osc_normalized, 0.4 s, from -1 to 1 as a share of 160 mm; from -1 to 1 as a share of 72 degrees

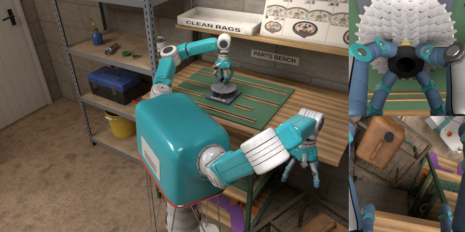R 294 -384 1002, 0 0 -100, 0 100 0, 126, tips 0 -73 123, 72 0 123, 0 72 123, -72 0 123. L 476 382 982, -1 0 -100, -95 32 1, 32, tips 0 21 122, 23 0 122, 0 -24 122, -23 0 122. Base. Camera -417 -983 1824, 33 77 -55, 90 -44 -7

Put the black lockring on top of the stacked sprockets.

[0.000, 0.000, 0.000, 0.000, 0.000, 0.000, -1.00, 0.000, 0.000, 0.000, 0.000, 0.000, 0.000, 0.000, 0.000, 0.000, 0.000, 0.000, 0.000, 0.001, 0.001, -0.003, -0.002, 0.004, 0.049, 0.44, 0.000, 0.163, 0.093, 0.225, 0.000, 0.137, 0.000, -0.217, 0.131, -0.222, 0.000, 0.136, 0.000, 0.000, 0.000]
